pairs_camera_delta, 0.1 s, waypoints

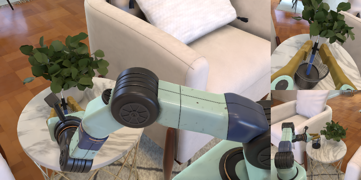R -183 37 751, -31 -42 85, 95 -22 24, 18. Camera 1104, -1 -76 -65

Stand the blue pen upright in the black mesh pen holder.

position x=+0 y=+0 z=+1 rotation rx=-0.2 ry=+0.1 rz=-0.1 grip=+12
